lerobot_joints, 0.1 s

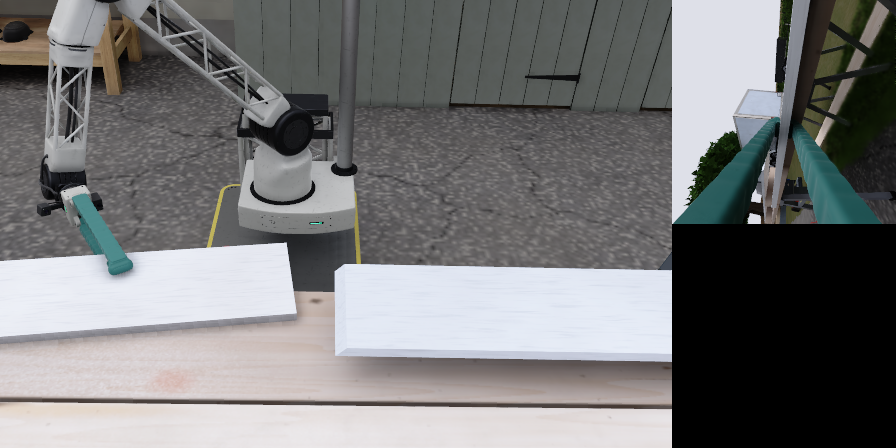R joints 52 39 127 -85 -88 105, 810 -291 762, 84 54 -1, -1 0 -100, 18. Torso joints 108. Camera 1906 114 1655, -82 3 -57, 1 100 3
{"j1.pos": 51.7, "j2.pos": 38.7, "j3.pos": 126.6, "j4.pos": -85.1, "j5.pos": -88.1, "j6.pos": 105.2, "grip.pos": 9, "t1.pos": 107.6}

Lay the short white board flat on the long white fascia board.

{"j1.pos": 51.7, "j2.pos": 37.1, "j3.pos": 126.5, "j4.pos": -85.0, "j5.pos": -88.5, "j6.pos": 106.6, "grip.pos": 0, "t1.pos": 108.4}
